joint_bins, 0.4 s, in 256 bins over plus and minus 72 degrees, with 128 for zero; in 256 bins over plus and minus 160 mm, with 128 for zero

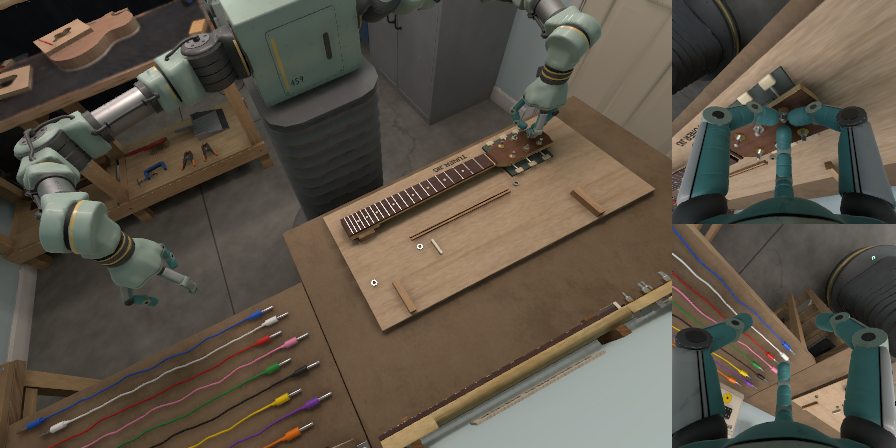R joints 92 77 -85 101 -129 119 52, 420 -483 165, 0 0 -100, -36 93 0, 80, tips 0 -48 147, 42 24 147, -42 24 147. L joints 34 80 -38 106 -128 103 73, 387 477 58, 4 -8 -100, 12 99 -8, 13, tips 0 14 132, 13 -7 133, -13 -7 133. Torso joints 396. Base. Camera 825 -177 739, -53 9 -84, 41 90 -16

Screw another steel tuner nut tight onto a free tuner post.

128 128 128 128 128 128 128 143 128 128 128 128 128 128 128 128 128 125 127 130 128 126 128 205 23 128 128 128 128 128 128 128 128 128 127 128 128 128
